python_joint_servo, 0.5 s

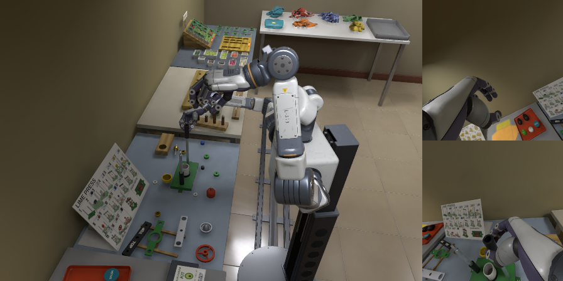R joints -35 65 42 104 109 -47 22, 477 -457 1037, 28 75 -60, 94 -33 2, 18, tips 15 30 124, 23 62 125, 6 64 125, -10 43 55, -22 42 51. L joints 145 34 -60 60 80 -106 20, 451 260 1627, 42 -7 -91, -89 16 -42, 30, tips 15 -24 124, 24 -69 125, 6 -69 125, -10 -40 66, -21 -39 60. Torso joints 713. Base. Camera 523 991 2088, -10 -78 -62, -99 11 2
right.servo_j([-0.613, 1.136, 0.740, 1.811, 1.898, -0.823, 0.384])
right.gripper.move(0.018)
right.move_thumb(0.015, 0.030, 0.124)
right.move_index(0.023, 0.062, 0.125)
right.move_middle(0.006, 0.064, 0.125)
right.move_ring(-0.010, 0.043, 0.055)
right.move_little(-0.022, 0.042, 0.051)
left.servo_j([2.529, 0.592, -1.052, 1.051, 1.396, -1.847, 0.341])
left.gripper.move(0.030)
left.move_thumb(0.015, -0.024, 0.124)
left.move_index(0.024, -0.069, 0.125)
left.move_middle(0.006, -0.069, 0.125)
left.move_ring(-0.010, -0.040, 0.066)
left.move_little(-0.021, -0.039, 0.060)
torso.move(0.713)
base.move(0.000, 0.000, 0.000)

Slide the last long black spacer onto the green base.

right.servo_j([-0.556, 1.081, 0.584, 1.761, 1.905, -0.759, 0.260])
right.gripper.move(0.003)
right.move_thumb(0.016, 0.056, 0.114)
right.move_index(0.021, 0.050, 0.121)
right.move_middle(0.006, 0.051, 0.120)
right.move_ring(-0.010, 0.043, 0.056)
right.move_little(-0.021, 0.042, 0.051)
left.move_thumb(0.015, -0.025, 0.124)
left.move_little(-0.021, -0.039, 0.059)
